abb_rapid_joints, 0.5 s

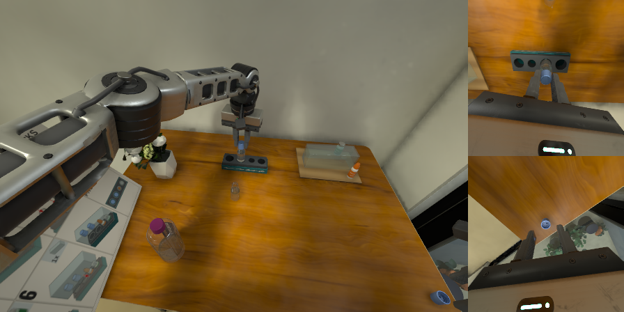R joints 8 116 -53 130 -96 40 -32, 219 -427 70, 0 1 -100, 87 -50 0, 43. L joints 88 -7 -108 31 -76 79 -158, 581 8 109, 1 0 -100, 26 97 0, 21. Torso joints 381. Base. Camera 121 5 506, 71 4 -70, 6 -100 0
T_ROB_R: MoveAbsJ [7.8,115.9,-53.3,129.6,-95.9,39.9,-32.4], vmax, fine, tool0;
T_ROB_R: g_MoveTo 43.0;
T_ROB_L: MoveAbsJ [88.0,-7.2,-108.1,31.4,-75.7,78.7,-157.7], vmax, fine, tool0;
T_ROB_L: g_MoveTo 21.4;
Set_torso [380.7];
Set_base [0.0,0.0,0.0];

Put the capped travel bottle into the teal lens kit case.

T_ROB_L: MoveAbsJ [86.5,-7.7,-108.4,30.1,-76.1,77.7,-158.2], vmax, fine, tool0;
T_ROB_L: g_MoveTo 0.0;
